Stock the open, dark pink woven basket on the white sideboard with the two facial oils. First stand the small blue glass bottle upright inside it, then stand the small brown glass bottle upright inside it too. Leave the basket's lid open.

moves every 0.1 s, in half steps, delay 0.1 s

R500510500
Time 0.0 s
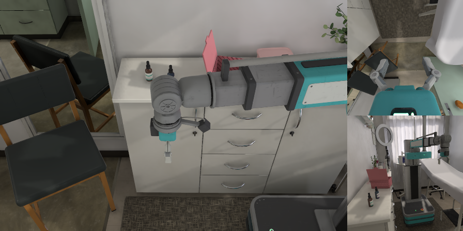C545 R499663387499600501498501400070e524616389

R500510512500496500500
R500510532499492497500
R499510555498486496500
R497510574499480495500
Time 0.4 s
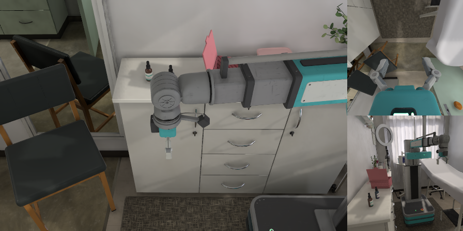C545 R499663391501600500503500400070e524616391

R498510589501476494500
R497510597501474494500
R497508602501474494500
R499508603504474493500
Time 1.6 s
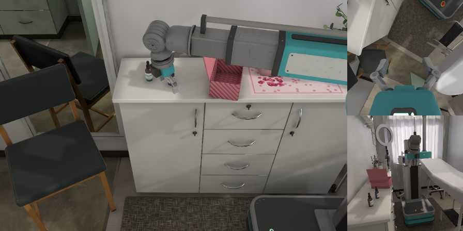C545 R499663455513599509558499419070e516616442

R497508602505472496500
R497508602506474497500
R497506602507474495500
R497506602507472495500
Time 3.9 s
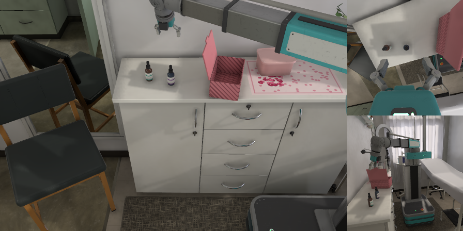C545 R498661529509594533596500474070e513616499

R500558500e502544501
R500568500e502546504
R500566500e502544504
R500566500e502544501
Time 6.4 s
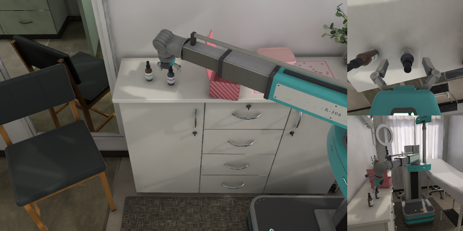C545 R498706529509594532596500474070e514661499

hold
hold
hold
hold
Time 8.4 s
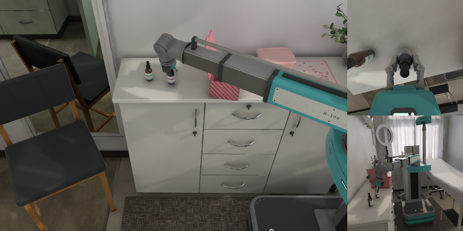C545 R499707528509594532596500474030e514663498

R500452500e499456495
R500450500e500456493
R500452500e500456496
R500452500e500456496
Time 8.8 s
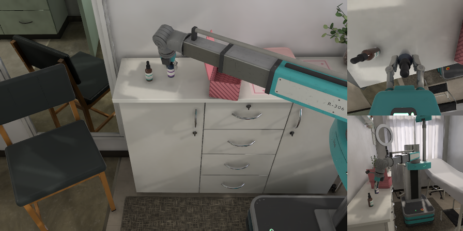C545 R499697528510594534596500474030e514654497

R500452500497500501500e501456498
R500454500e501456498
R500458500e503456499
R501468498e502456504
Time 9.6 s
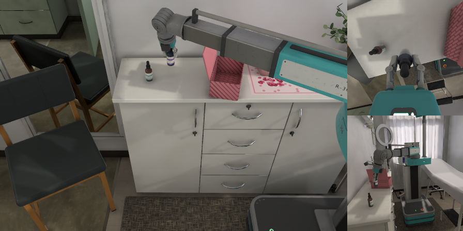C545 R499683528509594533596500474030e514638498

hold
R506510481
R516510461
R529510438502500501500
R538510425
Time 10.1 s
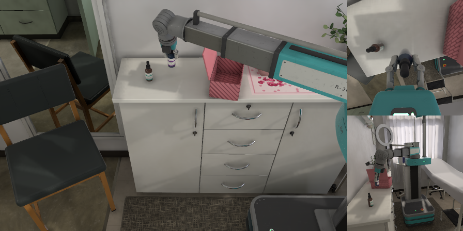C545 R500683524509594533596500474030e516638494

R551510419
R559508416
R568508421
R574510427
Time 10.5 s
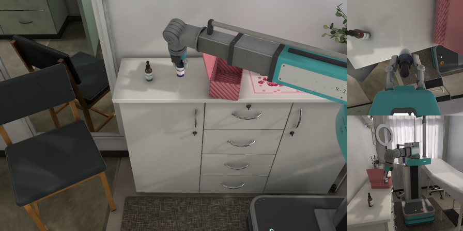C545 R511683507509594534596500474030e527638478

R582510437
R591510450
R598510469
R600510490
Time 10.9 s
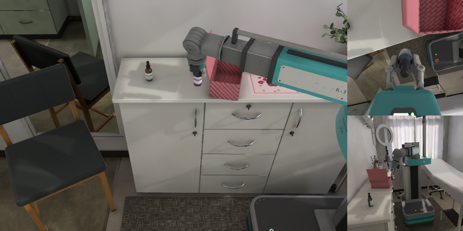C545 R528683493509594533596500474030e545638464

R595510520
R587510545
R573510569
R558510584
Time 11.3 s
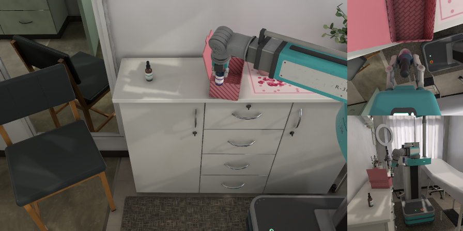C545 R549683496509594533596500474030e565638465

R543510594
R534510598
R524508599
R518508593502498501500
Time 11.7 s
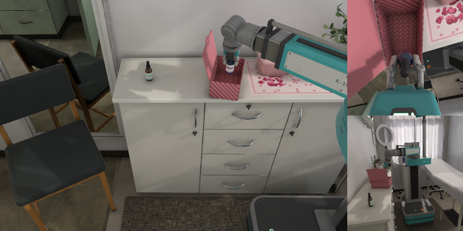C545 R560683515509594533596500474030e573638481

R511510578
R506508559
R501508538
R500510521
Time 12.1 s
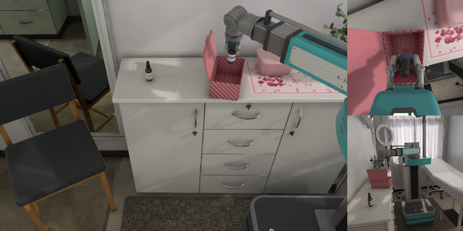C545 R563683531508594533597501474030e575638496

R500510509
hold
hold
hold
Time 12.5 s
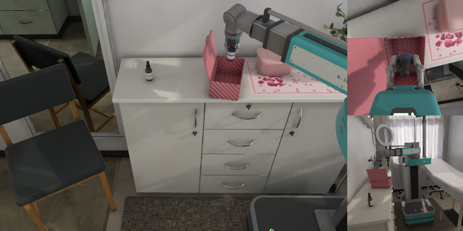C545 R563683534508594533597501474030e574638499

R500514500
R500524500e499516502
R500540500e499530502
R500554500e499540502
R500566500e500546504
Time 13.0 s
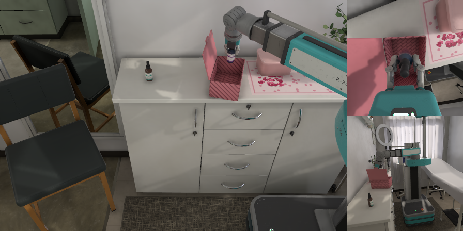C545 R563686534508594533597501474030e574641499

R500566500e500544504
R500564500e498544503
R500566500e499544502
R500564500e499544502
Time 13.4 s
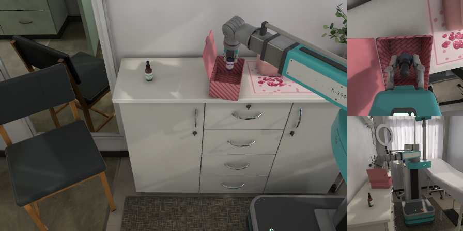C545 R563696534508594532597501474030e574651499

R500564500e499544502
R500558500e498544499
R500544500e498538496
R500526500e499518497
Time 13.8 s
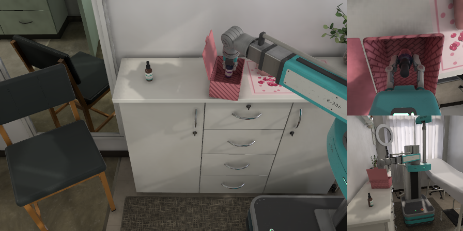C545 R563706534508594533597501474030e574661499

hold
hold
R500510500498500499521
hold
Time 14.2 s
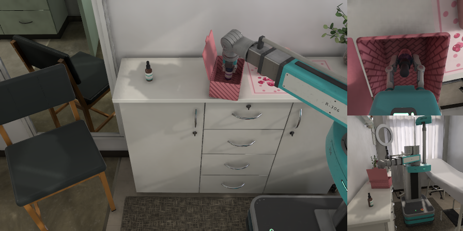C545 R563708534508594534597500474030e574664499

hold
hold
hold
hold
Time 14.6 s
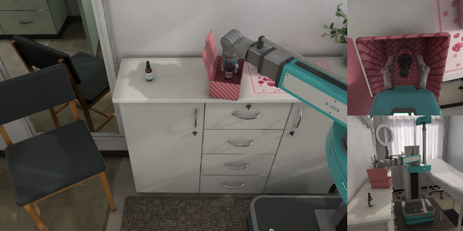C545 R563708534509594533597500474048e574664499

hold
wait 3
R500504500
R500490500e501482498
R500474500e501466498
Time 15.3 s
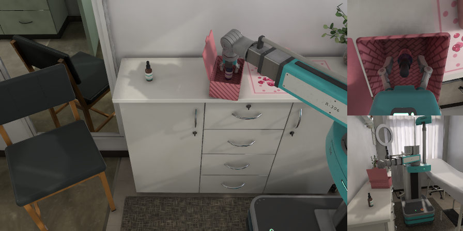C545 R563708534509594533597500474051e574663499

R500462500e502458497
R500454500e501456494
R500452500e501456494
R500456500e502456497
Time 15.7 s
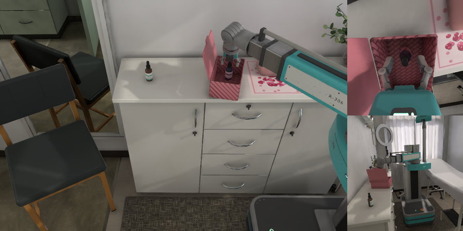C545 R563699534509594534597500474051e574655499

R500466500e502456501
R500482500e502472504
hold
hold
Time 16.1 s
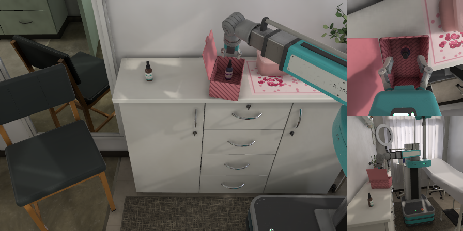C545 R563690534509594533597500474051e574646499

hold
hold
R500510479
R501510459500500500503
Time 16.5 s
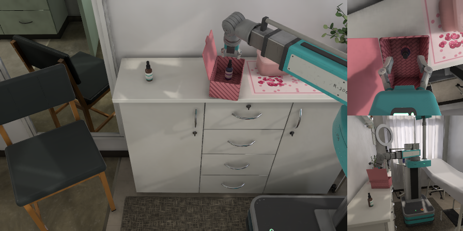C545 R563691534509594533597500474051e574646499

R498510435
R495510421502500501504
R491510407
R485510402500500500500
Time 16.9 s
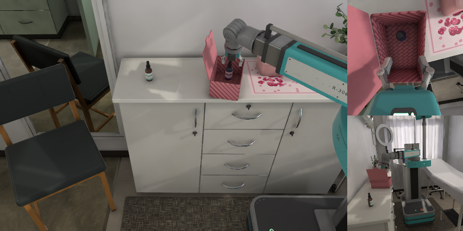C545 R562691519508594534597500475056e575646487

R476510401
R468510403498500499504
R458510409
R447510415499500502504
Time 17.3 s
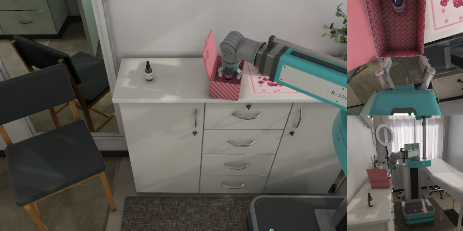C545 R556691498509594534597500475060e572646468

R434510423
R422510435498500499500
R410510456
R401510476497500501504
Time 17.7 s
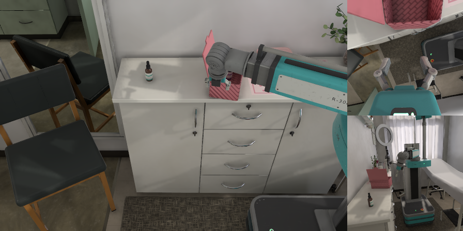C545 R541691482509594534597500475062e561646455

R398510497
R399510516500500500504
R402510534
R409510547
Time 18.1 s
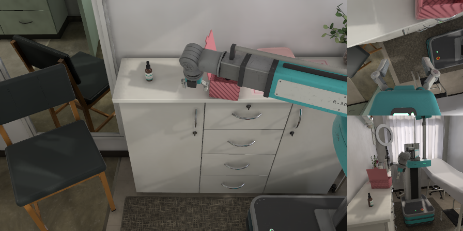C545 R520690483509594533597500474068e540646455

R414510557
R420510563
R424510569
R430510575
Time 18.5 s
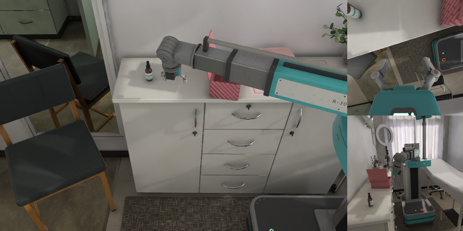C545 R502691496509594533597500474068e521646467

R435510578
R438510580
R441510584
R445510584
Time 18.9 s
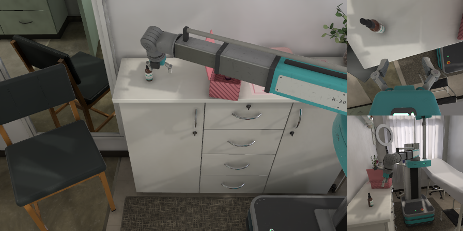C545 R488691513509594533597500474068e506646483

R451510582
R455510578
R463510564
R474510550
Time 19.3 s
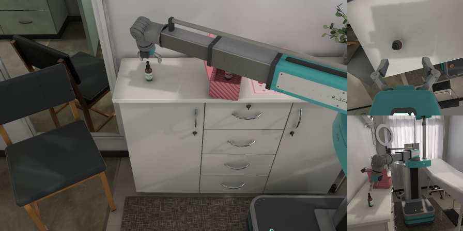C545 R477691531509594533597500474068e494646499

R485508531
R493508517
R496508507
hold
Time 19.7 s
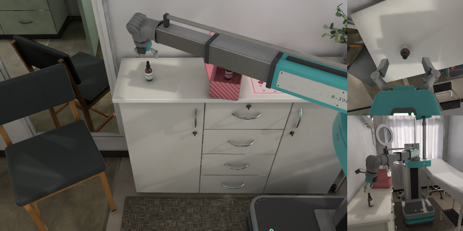C545 R474691537509594533597500475068e490646506

hold
hold
R502514501
R500526500e503516499
R500544500e503532499
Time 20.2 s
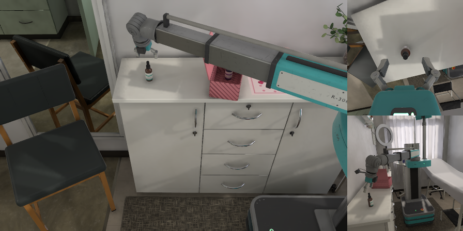C545 R474691537509594534597500475068e490646507

R500558500e502544501
R500566500e502546504
R500566500e502544504
R500564500e503544502
